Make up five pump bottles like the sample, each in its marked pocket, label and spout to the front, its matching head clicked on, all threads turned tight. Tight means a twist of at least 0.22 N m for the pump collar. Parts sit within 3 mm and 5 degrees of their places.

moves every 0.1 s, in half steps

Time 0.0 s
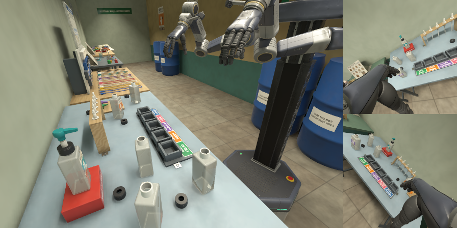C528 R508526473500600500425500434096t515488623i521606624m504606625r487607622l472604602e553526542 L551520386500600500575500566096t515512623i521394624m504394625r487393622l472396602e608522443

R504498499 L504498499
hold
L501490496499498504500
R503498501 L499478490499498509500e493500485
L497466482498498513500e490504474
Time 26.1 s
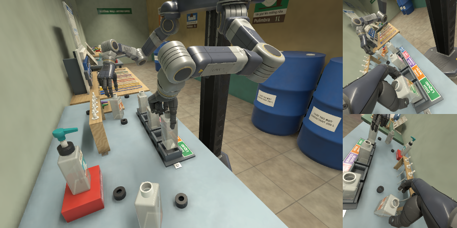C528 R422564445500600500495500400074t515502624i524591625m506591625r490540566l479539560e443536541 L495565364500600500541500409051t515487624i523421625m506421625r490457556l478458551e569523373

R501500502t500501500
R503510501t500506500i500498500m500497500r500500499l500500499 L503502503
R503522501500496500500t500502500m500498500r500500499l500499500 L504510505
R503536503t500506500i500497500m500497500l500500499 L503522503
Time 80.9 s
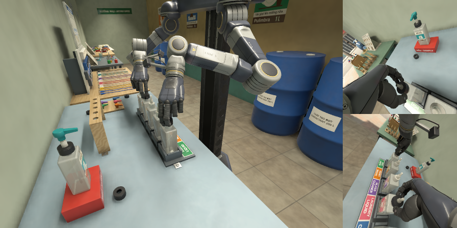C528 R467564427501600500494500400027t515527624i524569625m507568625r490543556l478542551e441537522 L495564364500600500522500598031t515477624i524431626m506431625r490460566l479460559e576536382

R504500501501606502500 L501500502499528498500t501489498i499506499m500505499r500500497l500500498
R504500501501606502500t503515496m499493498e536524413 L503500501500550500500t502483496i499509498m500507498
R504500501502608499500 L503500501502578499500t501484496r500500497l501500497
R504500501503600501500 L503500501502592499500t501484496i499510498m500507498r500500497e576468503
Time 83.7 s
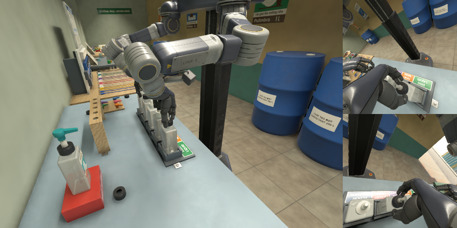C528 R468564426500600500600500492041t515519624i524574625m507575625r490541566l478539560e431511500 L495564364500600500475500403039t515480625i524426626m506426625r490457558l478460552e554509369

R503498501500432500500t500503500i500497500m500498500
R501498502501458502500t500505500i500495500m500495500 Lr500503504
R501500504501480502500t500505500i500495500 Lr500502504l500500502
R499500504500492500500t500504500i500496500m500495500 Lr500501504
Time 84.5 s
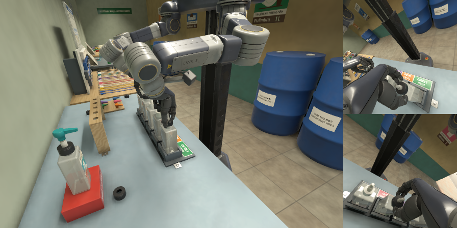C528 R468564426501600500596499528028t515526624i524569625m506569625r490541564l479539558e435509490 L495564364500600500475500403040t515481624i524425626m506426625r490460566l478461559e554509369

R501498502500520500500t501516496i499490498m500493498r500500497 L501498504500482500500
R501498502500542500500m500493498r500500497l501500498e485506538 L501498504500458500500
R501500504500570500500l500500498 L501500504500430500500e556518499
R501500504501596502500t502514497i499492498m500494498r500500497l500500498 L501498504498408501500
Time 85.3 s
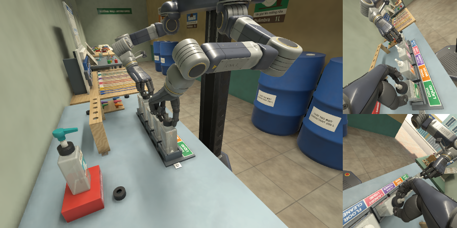C528 R468564426500600501569501428028t514525624i524567625m506568625r490541558l479540553e428511517 L495564364501600500573499432040t515481625i524425626m506426625r490460566l478461560e582519373

R501500502499582498500i499495499r500501499e496494535 L499500503500410500500
R501500502500578500500t502509498m500497499l500501499 L501500502499412503500
R501500502500578500500t502508498r499501499 L501498502499414503500e543524531
R501500502500580500500i499496499r499501499e509532489 L501496502500416500500e523532528
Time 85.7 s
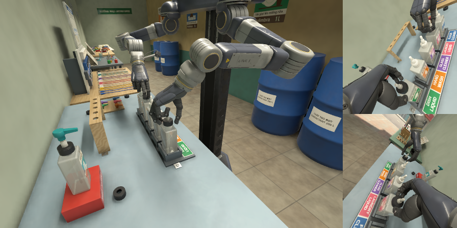C528 R468564426500600501517500401028t515525624i524568626m507568625r490542557l478541551e427510521 L495564364500600500600500492040t515481625i524425626m506426625r490460566l478461560e595523380

R500500500500584500500 L501498504500418500500
R498500501500592500500t502509498i499495498 L499500503500414500500
R498500501501600502500t502512498i499494499m500496499e527544425 L501500502500408500500
R500500500501606502500t502513497i499493498 L501498502500402500500
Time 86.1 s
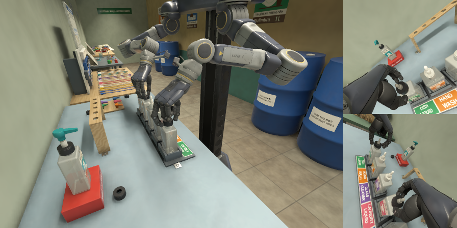C528 R468564426501600500460500408028t515525624i524568625m507568625r490543556l478542551e432520512 L495564364500600500589500546040t515481625i524425626m506425625r490460566l478461560e594530384

R500500500501610502500t503515496i499492498m499494498e546536393 L500498500499396498500
R501500504503600501500t503513497m499495498 L500500500497404499500
R501500504503578501500t503512497i499493498 L501500502497424499500e428508485
R501500504503550501500t501506499i499496499m500498499 L503500503499450498500t500495500i500507500m500505500
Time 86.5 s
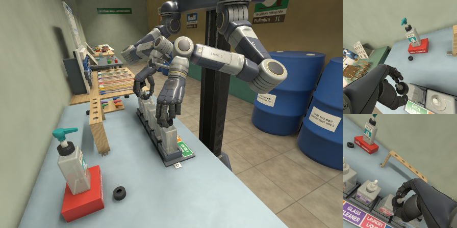C528 R467564425501600499406500465027t515526624i524568625m506568625r490543556l478542551e442527493 L495564364499600500532500595040t515481625i524425626m506425625r490460566l478461560e580536383

R501500504503526501500t499500500i500499500m501500500 L503498501499474498500
R501500504500500500500t500499500i500501500m501502500 Lt500495500i500506500m500505500
R501500504500470500500t500498500i500503500m500503500e479488525 L501500504499502498500t500498500m500501500
R499500504500438500500t500497500i500504500m500504500 L501500504499516498500t500492499i499505499m500503499r500500499l501500499
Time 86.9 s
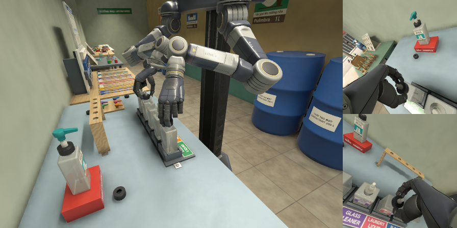C528 R468564426500600499404500471031t514524624i524569625m507570625r490543556l478542551e442527493 L495564364500600500521500598030t515477625i524431626m506431625r490460566l478461560e576536382

R499500503500408500500t500496500i500505500m500504500r500499502l500499501e448470583 L499498503500536500500t501488497i499507498m500504498r500500497l501500497
R501500502500392500500r501497503l500499503 L501498502500562500500t500494498i499504498m500502499e557480501
R501498504500388500500r500498506 L501500504500588500500t500493499i499506499m500503500r500500497l501500497
R501498504500394500500r500499504l501499506e465454590 L501498504500598500500t500492499r500500497l501499497
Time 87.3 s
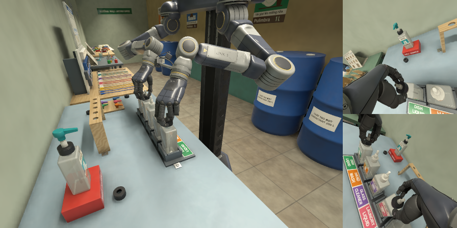C528 R467565426500600501445501417039t514520624i524574625m507574625r490540559l478541553e432520512 L495564364501600500554499584027t516475624i524432625m506432624r490460563l479461557e588532383

R503498503497402499500r500500503e472440565 L503498501501594502500t500488498i499508499m500505499
R501498502499410498500r500500502l500500503e475430539 L502500499501590502500r500500497l500500498
R498498501499418498500r500500502l500500502 L500500500501586502500t499491498i499506499m500503499r500500497l500500498
R497496499497424499500r500500502 L501498502503582501500t499494498i500505498m500502499l500500498
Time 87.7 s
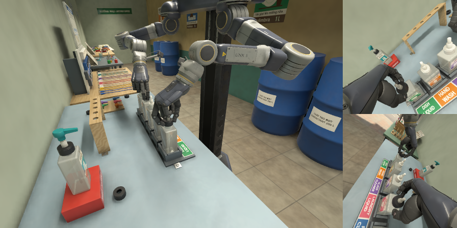C528 R468565426499600501520502402040t514520624i524574625m507574625r490540563l478540558e427507520 L495564364501600500597499523027t516474625i524433626m506433625r491460559l479460553e597523381

R500496500497426499500r500500502 L501498502502580499500t499495499i500504499m500501500r499499499l500499499
R500496500499426498500r500500502l501499501 L501498502500580500500t499496499i500503499r499498500
R501498502499422498500 L501498502501582502500r499498501l500499501
R503500501499410498500 L501500502501590502500t499496499r500499502l500500502
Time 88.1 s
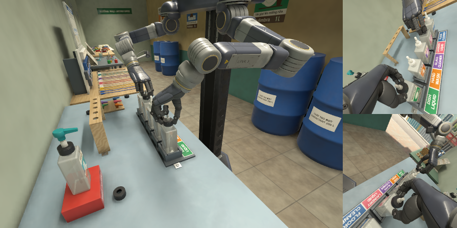C528 R467564426500600501569501428040t514520624i524574625m507574625r490540566l479539560e427509517 L495564364501600500593499464028t515475624i524433626m506432625r490459559l479459553e591521377

R503500501499400498500e514508424 L501500504500598500500m501500499r500500502
R503498501500394500500 L501500504500604500500t499497499l500501502
R501498502498394501500 L501498502500606500500t499495499m500501499e398460469
R501498504498412501500 L501498502500608500500t500492499i499505499m500503500l501500500
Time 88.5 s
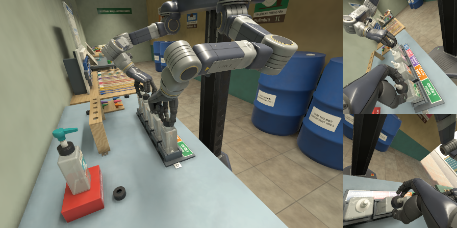C528 R468564426500600500600500496040t514520624i524574625m507574625r490540566l479539560e431509498 L495565364500600500543500409028t515475624i524433626m506432624r490459561l478460555e572515370

R501498504500438500500t501505500i500495500m500496501 L501498502500602500500t500488497i499507498m500505499r500499498l501499498
R501498504501466502500e515486462 L501498504500582500500t500487497m500505499r500499497e419470496
R501500504501484502500i500495500m500495500 L501498504497560499500t500492498i499505499m500503499r500500499l500500499
Rt500501500i499499500m499499500 L501498504497534499500t500498500i500501500m500501500r500501501l500501501
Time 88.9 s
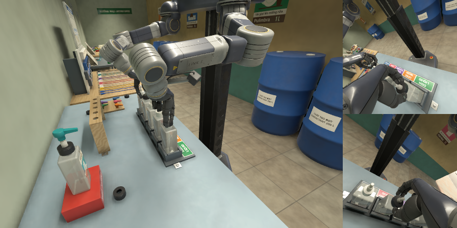C528 R468564426500600500596500526032t515524624i524570625m507571626r490540566l479539560e435507490 L495565364500600501486501401026t515474624i524433625m506432625r490458559l479459553e555509369

Rt500506499i499497499m499497499r500501499l500500499 L501498504499516498500t500501500i500499500m500499500
Rt501513497i499494498m499494498r500500497l500500497 Lt500503500i500498500m500497500r500500501
Rt501517496i499492498m500492497l501500497 Lt500504500i500496500m500496500
Rt501515496i499492498r500500497 Lt500504500i500495500m500495500r500500501l500500501
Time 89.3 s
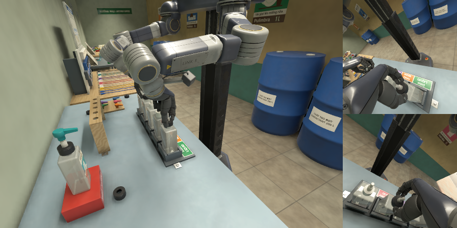C528 R468565426500600500596500528027t515526624i523569625m506568625r490540563l479539558e435507490 L495564364501600501475501403033t515478624i524430626m506429625r490459560l478460554e553508369

Rt501513497m500494498r500500497l501501497 Li500495500r500500502l500500502
Rt501510498i500494499m500495499r500500497 Lr500500503l500500503
R501498502500506500500r500500497l500500498 L501500504498494501500m500499500r500500503
R501498502500526500500r500500497l500500498 L501500504498474501500
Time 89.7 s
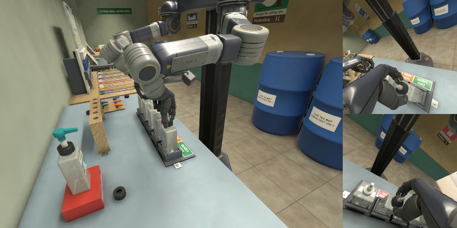C528 R468564426500600500597500526028t515526624i524568625m506568625r490540560l479540555e435507490 L495565364501600500476500403039t515480624i524426626m506426625r490459563l478460557e554508369

R499500503498550501500t501510498l500500498 L501498502500450500500i499500500r500500502l501500502
R499500504498580501500e474514577 L501498504500424500500e565522501
R501500504500602500500t502509498i499495499m500496499r500501498l500501498 L501498504499404503500
R501500504500608500500t502510497e477504595 L501498504499396503500r500501501l500501501e599534515
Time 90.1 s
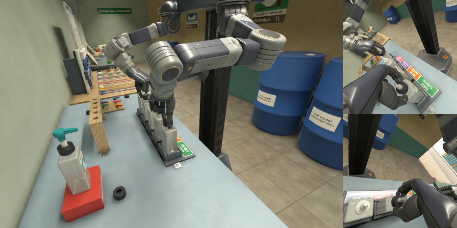C528 R468565426500600501596501471028t515526624i524568625m506568625r490540558l479540552e430510505 L495565364501600499529499404040t515480624i523425626m506426625r490459565l479460559e568513369

R501498502497604499500t502512497i499494499m500495498 L501498502501396502500
R501500502497592499500r499502499l500501499e488480562 L501498502500404500500e582528527
R501500502499580498500t502513497 L501498502501412502500
R501500502500574500500e494478523 L501500502501416502500e563514527
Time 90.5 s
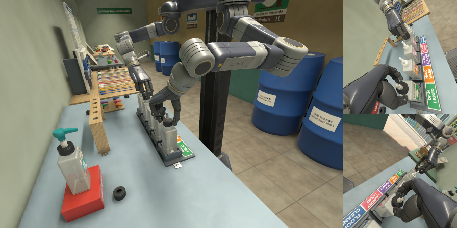C528 R468565426500600500555500417027t515526624i524568625m507568625r490542556l478541551e426506519 L495564364501600500585499448040t515480624i523426626m506426625r490460566l479461560e587520375

R501500502500574500500t502508498i499496499m500497499r500501500 L501500502500416500500
R501500504500574500500t502509498e503508501 L501498504500416500500e540520527
R501500502500576500500t502510498i499495499m499496499 L501498504500420500500e524536530
R500500500500580500500t503513497i499493498m499494498 L501498502498422501500
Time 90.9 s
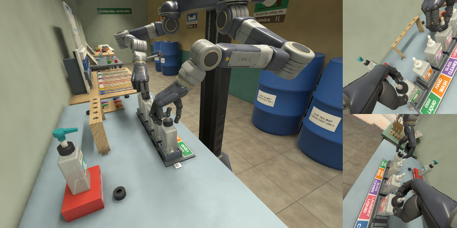C528 R468565426500600500503500400028t515526624i524568625m506568625r490543556l478541551e427507520 L495565364501600500600499507040t515480624i523426626m506426625r490460566l479461560e596524381

R500500500500586500500t503515496 L500498500498418501500
R500500500500594500500i499492498m500493498e525550432 L501500502500412500500
R498500501501602502500t503516496 L499500503500406500500
R499500503503610501500e545540394 L500500500499400498500
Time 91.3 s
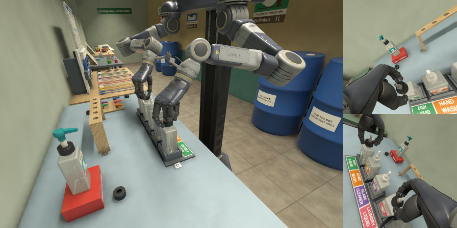C528 R468565425501600499439500421027t515526624i524568625m506567625r490543556l478541551e432518507 L495565364500600501575500566040t515480624i523426626m506426625r490460566l479461560e592531384

R501500502503604501500 L500498500499402498500
R501500504503584501500 L501500502497420499500e426512485
R502500506503558501500t501509498i499495499m500496499 L503500503497444499500t500495500i500506500m500505500
R502500506503532501500t500501500i500499500m500499500 L503498503499468498500
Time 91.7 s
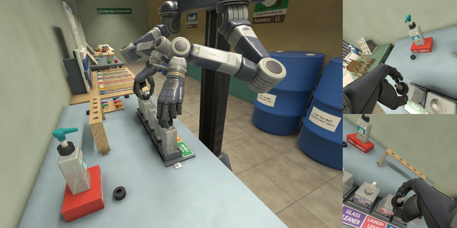C528 R467565425501600499404500471027t515526624i524568625m506567625r490543556l478541551e441524491 L495565364499600500526500597038t516479624i523427626m506427625r490460566l479461560e578535382

R501500504500506500500t500499500i500501500m500501500 Lt499495500i500506500m500505500
R501500504500474500500t500498500i500503500m500503500e483486518 L501498502499500498500t500498500i500502500m500501500
R501500502500442500500t500497500i500504500m500504500 L501500502499514498500t500493498i500504499m500503499r500500499l500499499
R499500503500414500500t500496500i500504500m500504500e452468576 L499500503500534500500t501491498i500505499m500503499r500500497l501500497e533488498
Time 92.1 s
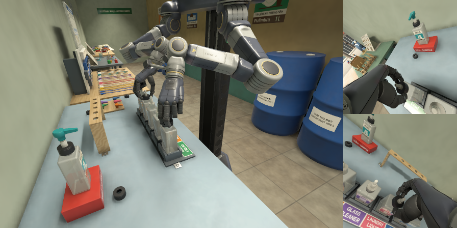C528 R468565425500600500408500462032t515523624i524570625m506570625r490543556l478541551e438522494 L495564364500600500523500597030t515476625i524431626m506431625r490460566l479461560e577535382

R499500504500394500500 L499498503500556500500t500494499i500504499m500502499l501500497
R501498504500388500500e454456607 L501500504500582500500t500493499i499504499m500503499r500500497l501499497
R503498503500392500500m500501500r500499502l500499501 L503500503500596500500t500491498i499505498r500500497l501500497
R503498503499402498500m500501500r500499504l500499503e473444569 L503498501501594502500t500489497i499506498m500504499r500500497l500500498
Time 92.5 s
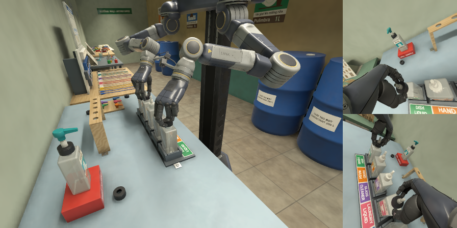C528 R468565426500600501460501408039t515520624i524574625m506573625r490543556l478541551e429513514 L495565364501600500566499575027t516475624i524432625m506432625r490460562l479460556e591530383

R501498502497410499500i500501500m500501500l501498506e478426543 L500498500501588502500t500488497r500500497l500500498
R498498501497420499500t500499500m500501500r500499507 L500498500501582502500t500487496i499508498m500505498r500500497l500500498
R498496501497428499500r500499505l500500502 L501498502503578501500t500486496m500506498l500499498
R498496501499432498500r500499504l500500502 L501498502503578501500t500485496i499509498m500507498r500499498l500499498
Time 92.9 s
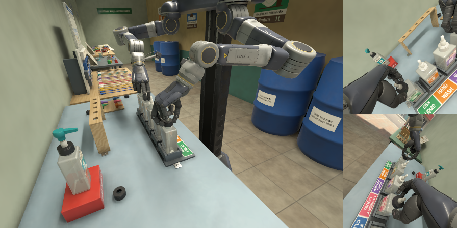C528 R468565426499600501523501403040t515519624i524574625m506574625r490541563l479539556e426501519 L495565364501600500598499521026t516474624i524432625m506432624r491460559l479460553e597522380

R498496501499430498500r500500502 L499498503501578502500
R502498499499428498500l501499502e511550480 L501498502500578500500
R503500501497416499500r500500501l500500502 L501498504500586500500r499499499l500499499
R501500504500404500500 L501498504500596500500
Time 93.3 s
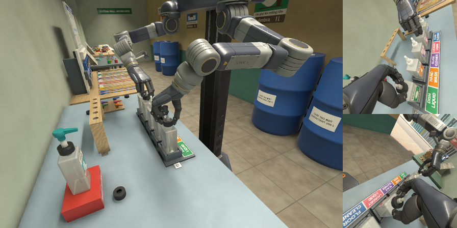C528 R468565426500600500576500435041t515519624i524575625m506574625r490541566l479539559e427508515 L495565364501600500589499455026t516474624i524433625m506432624r490459557l478459552e589520376

R501498502500394500500l500500501 L501500502500604500500t500486496i499508498m500506498r499499499e412472465
R503498501500390500500 L501500502500606500500
R503498501500404500500 L501498502500606500500
R501498504500426500500t500501500i500499500m500498500e525484425 L501498504500608500500t500487497r500499499e391462486
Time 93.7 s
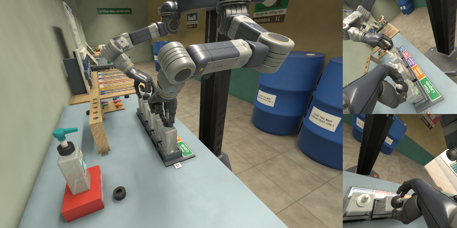C528 R468565425501600500600499497041t515519624i524575625m506574625r490540566l478539560e432509496 L495565364500600500541500409026t516474624i524433625m506432624r490458556l478459551e569514370

R501498504498454501500t500505500i500495500m500495500 L501498504500592500500
R499498504499476503500 L501498504499570498500t500488498i499507499m500505499r500499500
R499500504i500495500m500495500 L501498504497544499500t500494499i500503500m500502500
Rt500503500i500497500 L501498504498522501500t500500499i500499500m500499500r500501500
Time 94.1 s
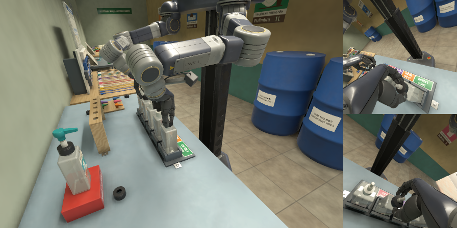C528 R468565426500600500596500528031t515523624i524570625m506569625r490540566l478539560e435507490 L495565364500600500478500402027t516474624i524432626m506432625r490457556l478458551e554509369

Lt500502500i500498500m500498500
R501500502500500500500t501509498i499496499m500496498r500500498l501501498 Lt500503500i500497500m500497500
Rt501516496i499493498m500494497r500500497 L501498502499500498500t500503500i500496500m500496500
Rt501516496m500493497l501500497 Lt500503500
